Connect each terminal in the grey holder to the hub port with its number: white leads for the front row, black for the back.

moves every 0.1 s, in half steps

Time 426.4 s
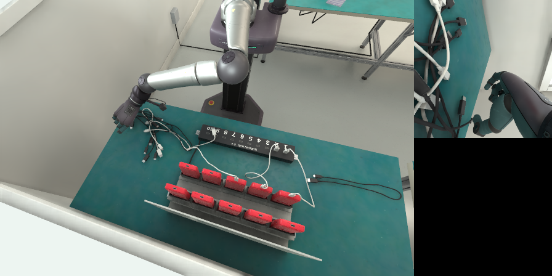C563 R394678361437577513471492405040t515509615i515584616m506543574r490540566l478539560e513607366

R498498503
hold
R499498502
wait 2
R532492484
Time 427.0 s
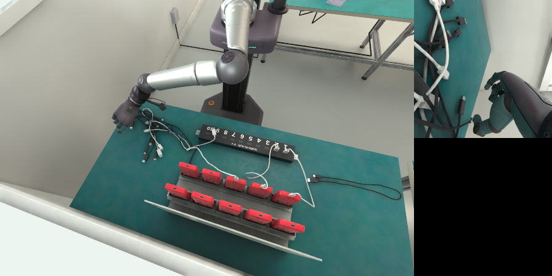C563 R394678361437577513471492405040t515509615i515584616m506543574r490540566l478539560e512607366

R565486466
R592480449e598470492
R605478441e607470497
R607478442
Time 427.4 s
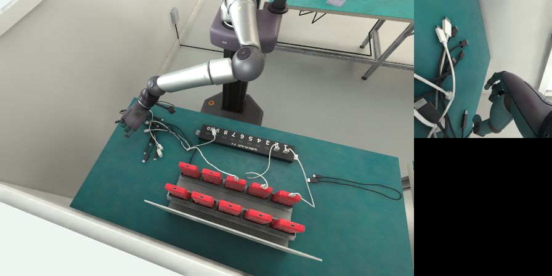C563 R407675354437576512471491405040t515509615i515584616m506543574r490540566l478539560e523603365

R603480444
R577484460
R547490477
hold
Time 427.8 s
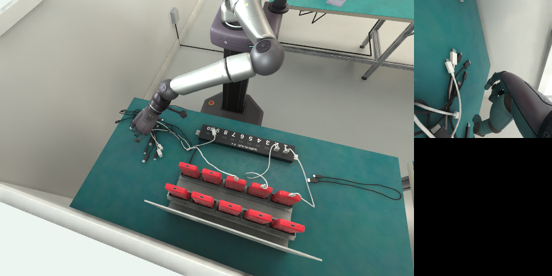C563 R418673347437576513471492405040t515509615i515584616m506543574r490540566l478539560e536599366

hold
hold
hold
R502480514497508490500t501503496i501495493
R505464524493518480500t502512491i502488491
